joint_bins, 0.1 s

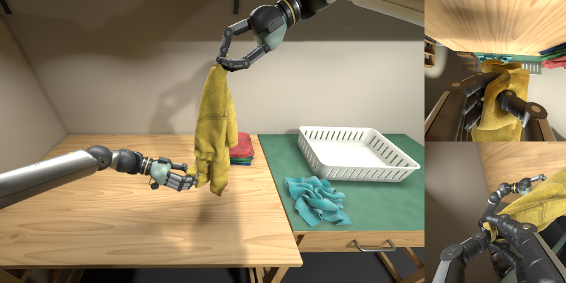R joints 130 27 -113 66 -28 73 -82, 610 -9 520, -11 81 -57, -10 -59 -80, 0, tips 0 -9 144, 23 -5 144, 0 9 149, -23 -6 144. L joints 76 54 -92 92 -25 39 -34, 585 89 136, 5 -93 -37, 100 5 2, 0, tips 0 4 142, 23 -4 145, 0 -12 147, -23 -4 144. Torso joints 661. Base. Head 2 36. Camera 144 4 623, 81 3 -59, 4 -100 0

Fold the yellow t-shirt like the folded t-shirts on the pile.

126 131 128 136 127 115 130 0 128 128 128 128 128 128 128 128 128 128 128 128 133 134 130 135 121 123 136 0 128 128 128 128 128 128 128 128 128 128 128 128 128 128 128 128 128 128
